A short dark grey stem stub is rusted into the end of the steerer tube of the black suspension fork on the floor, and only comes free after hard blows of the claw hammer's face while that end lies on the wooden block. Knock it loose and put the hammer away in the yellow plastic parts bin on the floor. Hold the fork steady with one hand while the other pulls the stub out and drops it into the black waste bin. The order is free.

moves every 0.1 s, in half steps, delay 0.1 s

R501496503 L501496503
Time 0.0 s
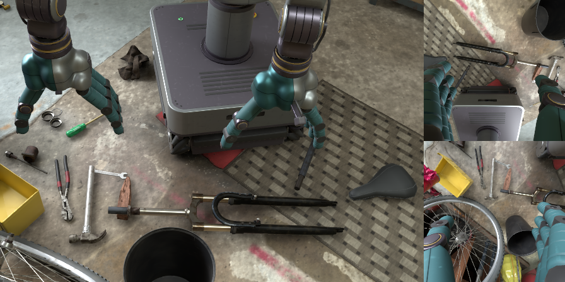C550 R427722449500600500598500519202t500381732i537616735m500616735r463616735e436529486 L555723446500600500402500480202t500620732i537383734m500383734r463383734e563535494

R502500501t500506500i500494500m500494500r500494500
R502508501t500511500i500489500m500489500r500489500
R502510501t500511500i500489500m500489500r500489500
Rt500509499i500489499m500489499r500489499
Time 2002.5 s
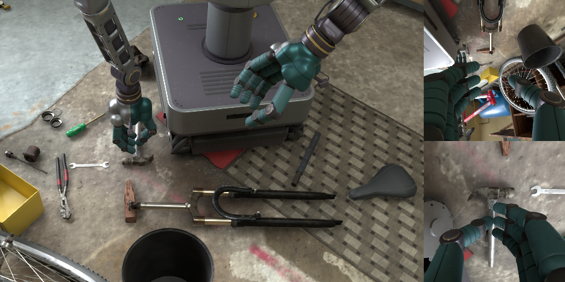C550 R451836530501600500401501489000t500483731i537509734m500509734r463505734e435640517 L543726473443581486509489401070t500550732i537452735m500452735r463453734e650562509

R468442493t500488502i500516501m500517501r500516500
R461454490t500491501i500511500r500513500
R464464494t500496500
R473470493
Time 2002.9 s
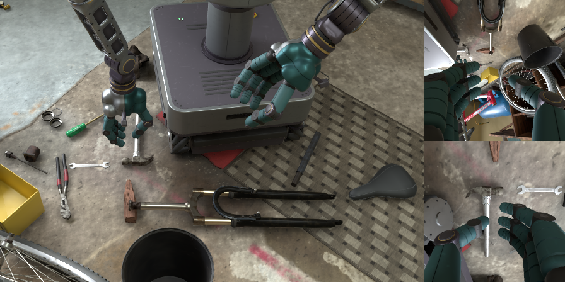C550 R445824529499600500401499489025t500471732i537526735m500524734r463524734e428629512 L543726473443581486509489401070t500550732i537452735m500452735r463453734e650562509

R484482496
R494492500
hold
hold
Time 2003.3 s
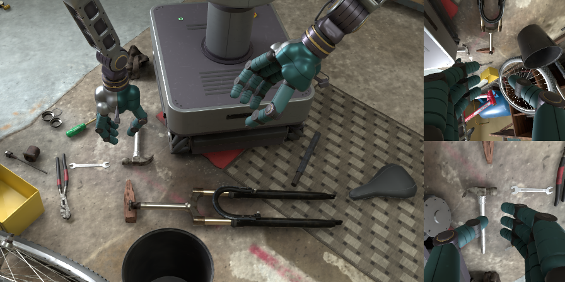C550 R441821528500600500401500489030t500470732i537528734m500528735r463527734e424625512 L543726473443581486509489401070t500550732i537452735m500452735r463453734e650562509

hold
Rt500495502i500507503m500504501r500507503
Rt500479506i500531506m500525506r500531507
Rt500442509i500577504m500550506r500578504
Rt500424502i500607484m500572501r500607484
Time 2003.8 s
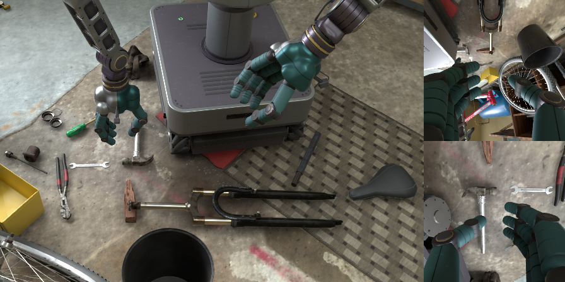C550 R441821528500600500401500490053t500460735i537546739m500541739r463545740e424625512 L543726473443581486509489401070t500550732i537452735m500452735r463453734e650562509

Rt500435495i500593474m500559495r500593474
Rt500460492m500543493r500553476
Rt500479493i500523486m500520495r500524485
Rt500492497i500516488r500517487
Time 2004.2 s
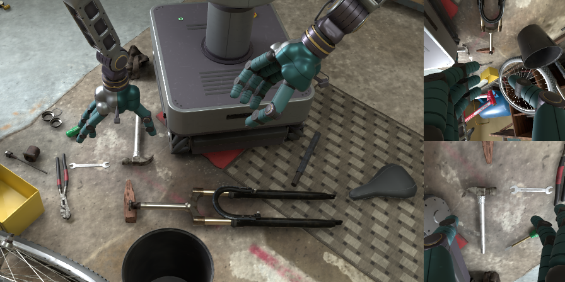C550 R441821528500600500401500490195t500389735i537650718m500612736r463649718e424625512 L543726473443581486509489401070t500550732i537452735m500452735r463453734e650562509

Rt500493498i500513490
Rt500497498r500509493
Rt500508499m500495499
Rt500512499m500489499
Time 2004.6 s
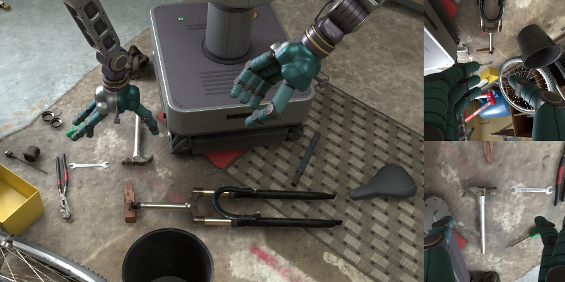C550 R441821528500600500401500490202t500382732i537664707m500616735r463664707e424625512 L543726473443581486509489401070t500550732i537452735m500452735r463453734e650562509

Rt500511500m500489500
Rt500508500m500489500
Rt500506500m500488500
Rt500506500m500489500
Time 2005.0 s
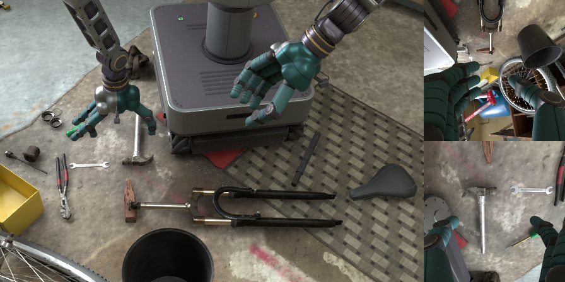C550 R441821528500600500401500490178t500396732i537664706m500602735r463664707e424625512 L543726473443581486509489401070t500550732i537452735m500452735r463453734e650562509

Rt500506500m500489500
Rt500507500m500488500
Rt500507500m500488500
Rt500508499m500488500
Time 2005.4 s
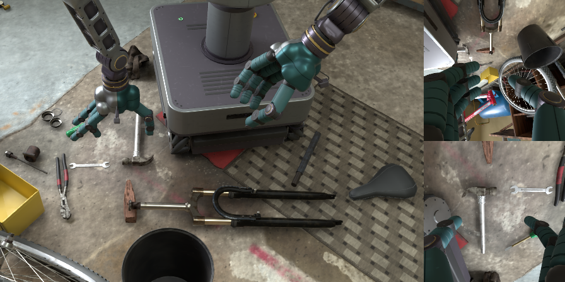C550 R441821528500600500401500490156t500403733i537664706m500587735r463664707e424625512 L543726473443581486509489401070t500550732i537452735m500452735r463453734e650562509

Rt500508499m500488500
Rt500508499m500488500
Rt500508500m500488500
Rt500509500m500488500
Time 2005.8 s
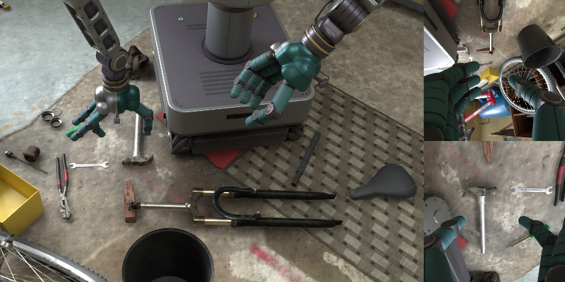C550 R441821528500600500401500490132t500412732i537664706m500573735r463664707e424625512 L543726473443581486509489401070t500550732i537452735m500452735r463453734e650562509

Rt500510500m500488500
Rt500511500m500488500
Rt500511500m500488500
Rt500510500m500488499
